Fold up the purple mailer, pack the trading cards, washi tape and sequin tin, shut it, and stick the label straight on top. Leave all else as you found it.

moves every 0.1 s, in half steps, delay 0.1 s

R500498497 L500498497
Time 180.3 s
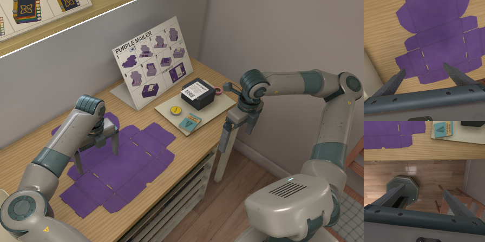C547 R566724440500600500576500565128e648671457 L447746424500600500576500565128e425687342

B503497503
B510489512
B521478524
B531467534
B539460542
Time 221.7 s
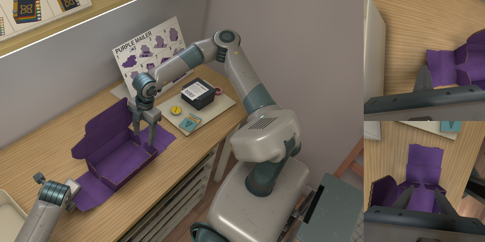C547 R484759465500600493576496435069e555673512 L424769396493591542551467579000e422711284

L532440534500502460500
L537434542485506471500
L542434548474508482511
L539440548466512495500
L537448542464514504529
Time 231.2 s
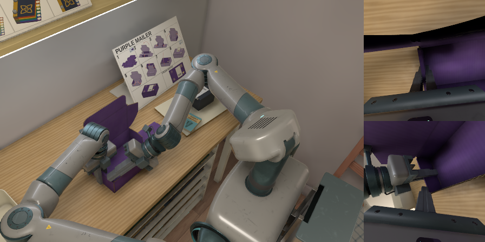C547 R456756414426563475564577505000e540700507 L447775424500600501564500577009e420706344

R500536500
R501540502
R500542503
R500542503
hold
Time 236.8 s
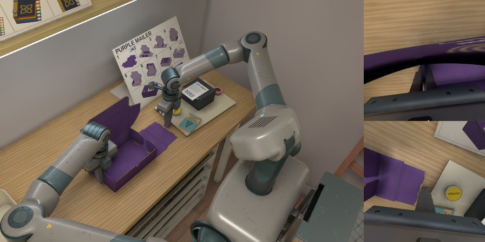C547 R508775499500600500549500587000e585678519 L448775425500600501564500577009e420706344

R497510490
R491504487
R488502484501500502500
R490500485506500513500
R492496488509500526500
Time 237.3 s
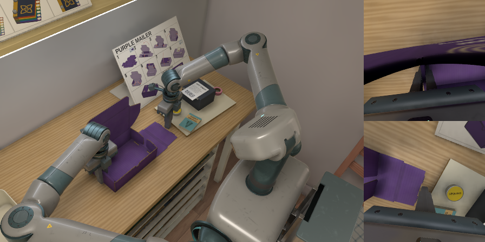C547 R508776498500600500549500587000e584678519 L448775425500600501564500577009e420706344

R495492491513506539500
R495488491511510543500
R495484488507518544500
R494480487500524543500
R494478487490532538500e574524497
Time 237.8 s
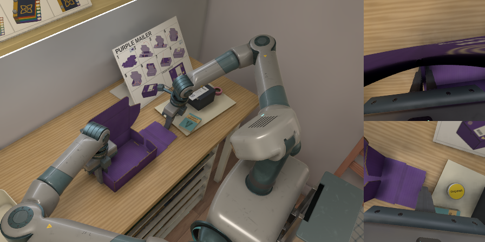C547 R507775497477597509554505584000e599682520 L448775424500600501564500577009e420706344

R494476487482536531500
R494472487473534526500
R494468487463528524500
R490460482456518519500
R487454479452510515500
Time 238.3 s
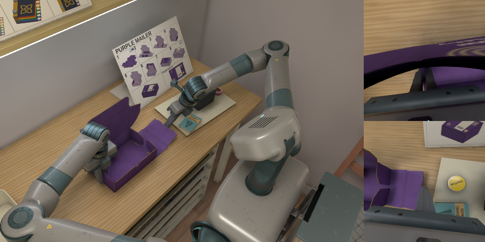C547 R507770495460592503567527569000e612686519 L448775424500600501564500577009e420707344

R479444473456502504500
R473436465462498493500
R465432456475494480500e427454507
R461432449486492472511e395436506
R461440449501490467500
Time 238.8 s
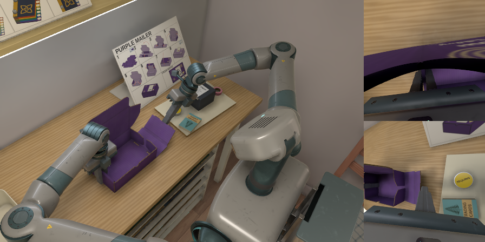C547 R504761491460590482569542559000e612684519 L448775424500600501564500577009e420707344

R464448452510488465530
R468456459518484466500
R470460462521482469525
R470468465525480471500
R471474467526480472517
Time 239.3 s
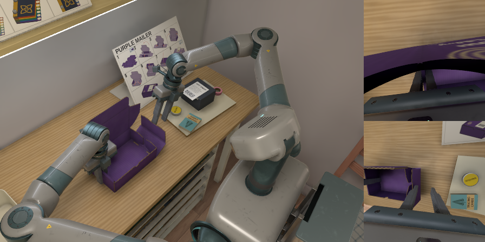C547 R497751483484598485570522568054e585668517 L448775424500600501564500577009e420706344

R474482473526482475500
R478490477524484479500
R485494486517488486500
hold
hold
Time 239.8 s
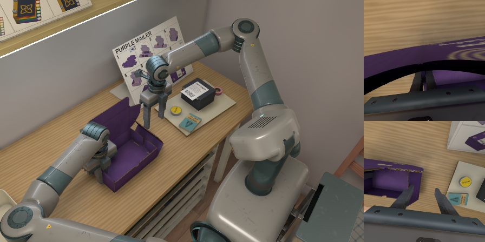C547 R492748478499600498564502576071e569661513 L448775424500600501564500577009e420706344

hold
hold
R492504488500502500500e485496495
R483510477e471496491
R474514467
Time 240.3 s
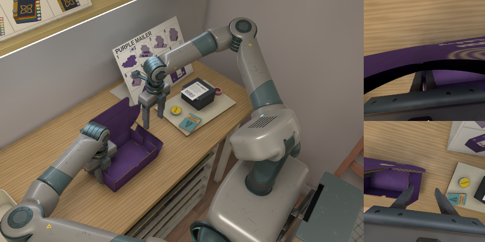C547 R492748478500600500564500577071e567661512 L448775424500600501564500577009e420706344

R468518459
R462524453
R458530449
R458534449
R461538452
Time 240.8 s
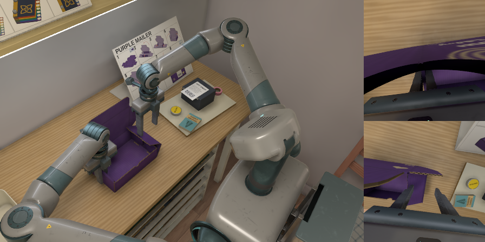C547 R486751471500600500564500577072e558661509 L448775424500600501564500577009e420706344

R470536465e450512482
R482536479
R490538488
R492540491500500500490
R495546491
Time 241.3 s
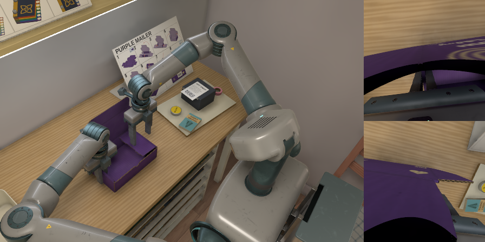C547 R480759464500600500564500577071e548664506 L448775424500600501564500577009e420706344

R496548493500500500491
R499550496
R502552499500500500492
R504548502
R505546503500500500493
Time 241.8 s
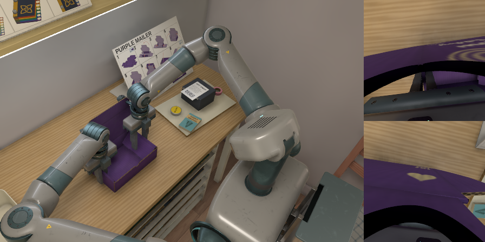C547 R480767464500600500564500577045e546668507 L448775424500600501564500577009e420706344

R505534506
R504528505500500500490
R504514505500500500492
R501508502500500500490
R503500503
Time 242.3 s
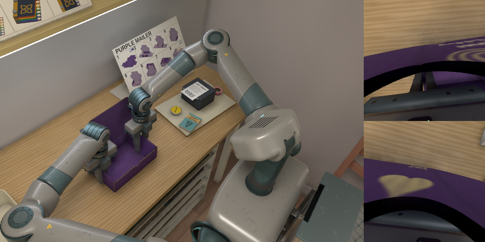C547 R481773465501600500564499577031e546672507 L448775424500600501564500577009e420707344

R504494505498500501490
R507492508500500500490
R509490511502500499490e511490504
R512490514502502499490e508488501
R512492514503502497490e506488500
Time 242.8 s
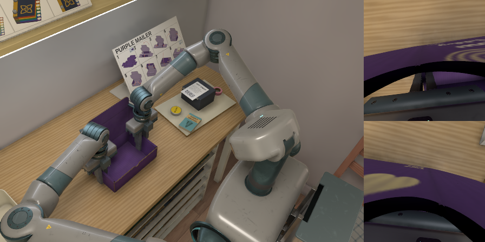C547 R482772466499600499564501577023e548672509 L448775424500600501564499577009e420707344

R510492512503502497490
R508492509502500499492
hold
R504494505502500499496
hold
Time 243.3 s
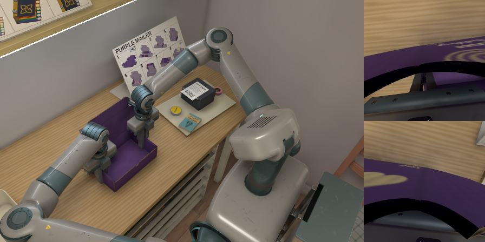C547 R483771467500600499564500577010e549670509 L448775425501600502564498577009e420707344

R503496503500500500497
R504496502500500500497
R503496503501500502497
R503496503501500502497
R503494503500500503497
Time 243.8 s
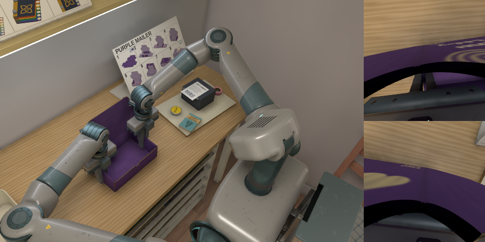C547 R483772467501600500564499577009e548670508 L448775425501600502564498577009e420707344

hold
hold
hold
R500504500
R499512498498500501500
R499520498
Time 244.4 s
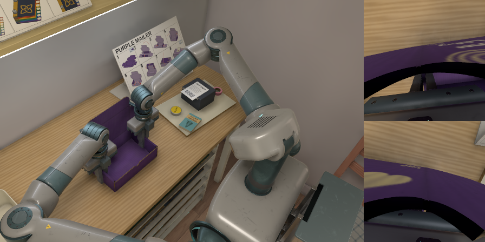C547 R483772467501600501564499577009e548670508 L448775425501600501564498577009e420707344

R499526498
R499530498500500500495
R499536498
R499542498
R499544498
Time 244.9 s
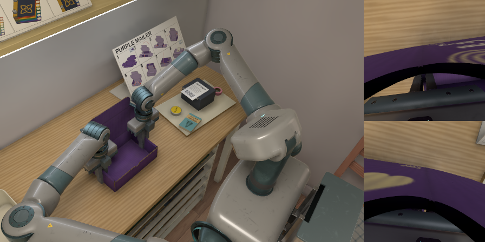C547 R483773467500600501564500577010e548672509 L448775425500600500564500577009e420706345

R500544497
hold
hold
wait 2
R500518497 L498510494
R499506496 L496504493
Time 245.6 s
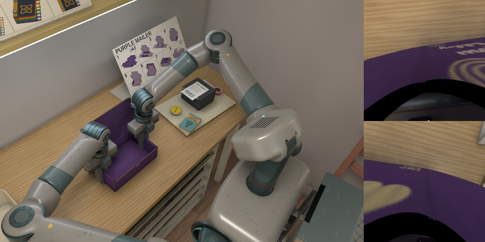C547 R483775468500600501564500577009e548673509 L448775425500600501564500577009e420707345

R489504499 L486504496
R474502504 L473504499
R455502509499498498500 L456504504
R439502515499498498500e462510483 L441504508498496501500
R426502521500496500500e451512476 L430504513
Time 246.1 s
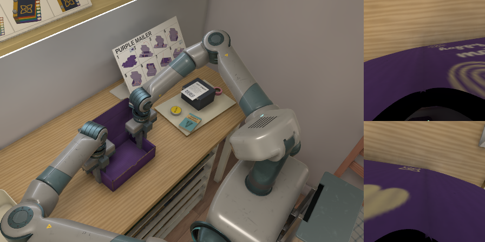C547 R479775468500600500564500577009e545674508 L444775425500600500564500577009e420706344

R413502525500496500500e445516473 L418504518498494501500
R406502528500496500500e439520468 L409504520
R399502529500496500500 L405504521500494500500
R399500529501496502500 L405504521501494502500
R401500530501496502500 L408504522500492503500e506494519
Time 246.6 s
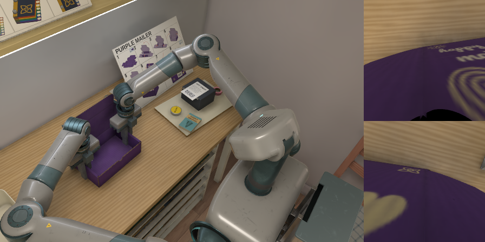C547 R462775473501600499561500579009e534677502 L429775429501600500562500579009e420706345

R410500527501496502500 L415502521
R419500525501496502500 L423502518500494503500
R432500519 L435502514
R446500514 L448502510500496503500
R468500509501498502500 L467500507500496503500
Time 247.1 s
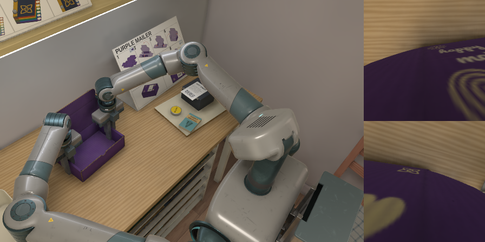C547 R447775478501600499559500581009e526681497 L415775433501600500559500580009e421705348

R484496506501496502519 L483494504500496503519
R494480502 L493478501
R499458498 L500456500
R502428499 L503426500
R503408497 L503406497
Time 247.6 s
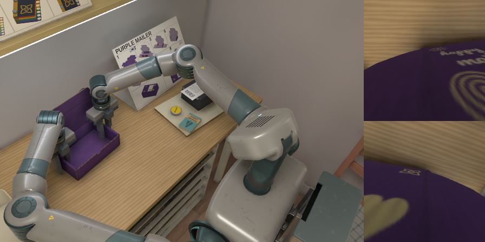C547 R442774480500600499558500582028e523681495 L410774434500600500558500582028e421703350

R503402500e505452493 L504402499e501446507
R505412503e505456493 L502406493
R508436509 L494412471
R513462515 L483418443
R515490514 L472430416
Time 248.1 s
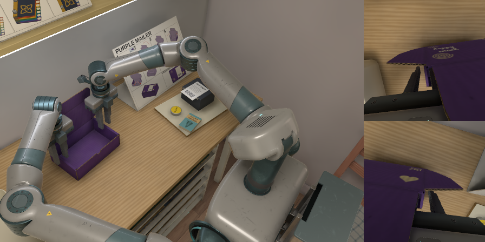C547 R443757480500600500558500582028e525672495 L410756433500600500558500582028e421694349

R513508512 L466442400
R508522506 L469458403
R505528503 L475468419
R503528500 L486480446
R503526500
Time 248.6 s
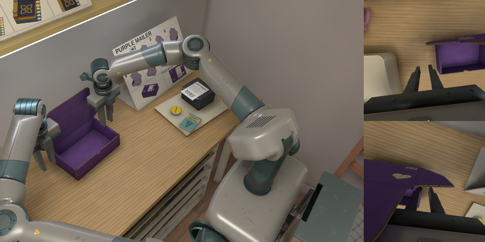C547 R444758482500600500558500582028e527673496 L404746417499600500558500582028e417689333

hold
R503516500
R504494502
R508468503
R526440509
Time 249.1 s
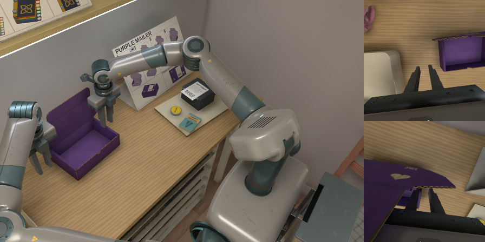C547 R444759482499600499558501582028e527673496 L403744413500600500558500582028e417689330

R546416513e541448514
R560418517
R560436517
R543462513
hold
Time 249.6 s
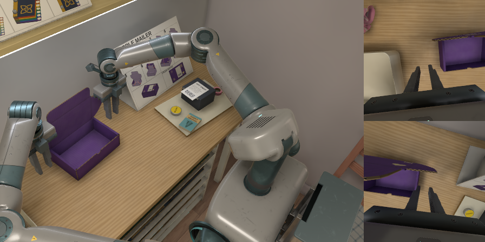C547 R452747485500600500558500582028e535665499 L404744413500600500558500582028e417689330

hold
hold
hold
hold
L502498499
R503498500 L500498497
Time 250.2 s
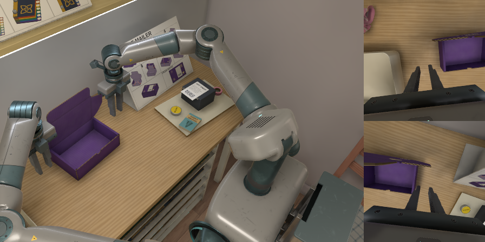C547 R454745486500600500558500582028e538664501 L403744414500600500558500582028e417689330

L502498496
R504496499
hold
hold
hold
hold
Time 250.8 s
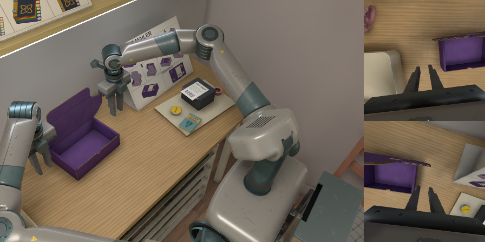C547 R455744486500600500558500582028e538664501 L403744413500600500558500582028e417689330

R518498503503508500540 L500490503504508502512
R535498507503518500540 L497480505508518503500e500488494
R560498512503532500540 L495466510512530505500
R578498514503542500516 L493458514517538507500
R589498518503548500500 L493452517519544507500
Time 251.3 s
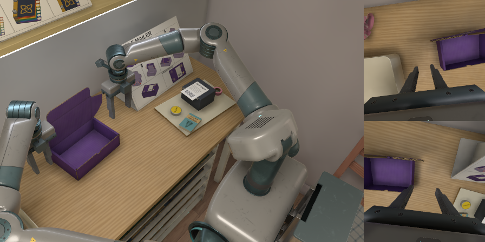C547 R460744487500600501565499576082e541663502 L403742414498600504565498576040e417687328

R594498520503550500500e574480531 L490450516521548509500
R595498518503552500500 L490450516521548509500
R595498518503552500500 L489450518521548509500
R597498517503552500500 L490450519521548509500
R597498517503552500500 L489452518521548509500
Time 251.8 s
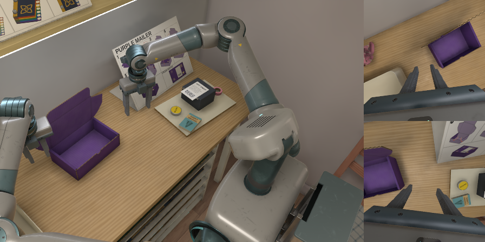C547 R477744491500600503587498550082e557659508 L401733418497598518586493551040e416685324

R595498518503552500500 L489450518522550507500
R595498518503552500500e580492516 L490450516522550507500
R597498517503552500500e581494515 L490450516521548509500
R597498517503552500500e581496512 L492450518521548509500
R597498517503552500500e581500512 L492452518521548509500
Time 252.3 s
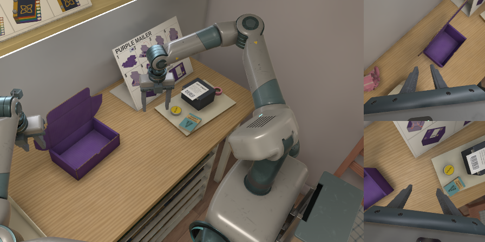C547 R497744495501600505599499513082e577657513 L398723422501594533598493517040e416685320

R595498518502552499500e585518516 L493456519521548509500
R595498518502552499500e587530518 L493462522521548509500
R595498518502552499500e585536516 L495470525521548509500
R595500518503550500500 L498478528522548507500
R595504518504550499500 L501486531522548507500
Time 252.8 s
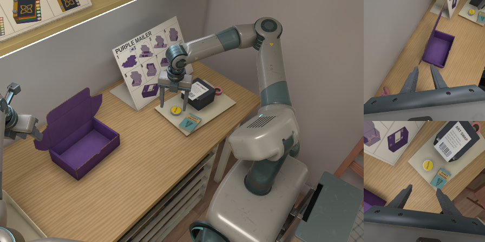C547 R513744498502600506598499482082e591660515 L397716426508590543599498487040e416686320

R594516517504550499500e584548509 L503494534522548507500
R591528517504550499500e582558509 L504502539521548509500
R578534514503544500500 L507508542521548509500
R563532512503534500500 L507512542521546509500
R542522506502522499500 L507512536519540507500
